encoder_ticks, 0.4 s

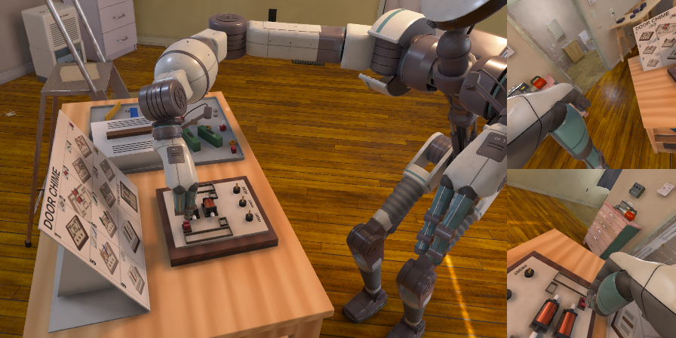R joints 125 51 -92 91 109 -56 -32, 809 -189 90, 0 0 -100, 40 92 0, 0, tips 22 50 152, 25 67 154, 9 54 87. L joints 128 70 -65 129 76 -94 61, 617 291 295, 0 0 -100, -100 -9 0, 119, tips 22 14 152, 30 -130 154, 6 -130 154. Torso joints 318. Base. Camera 1180 470 732, -54 -62 -57, -78 63 5
3466,2626,1004,3081,3290,1409,1680,0,22,50,152,25,67,154,9,54,87,3504,2848,1305,3520,2907,981,2737,119,22,14,152,30,-130,154,6,-130,154,318,0,0,2048

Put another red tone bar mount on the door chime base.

3467,2640,1007,3094,3291,1406,1680,1,21,41,153,23,75,155,9,55,93,3504,2848,1305,3520,2907,981,2738,119,22,14,152,30,-130,154,6,-130,154,318,0,0,2048
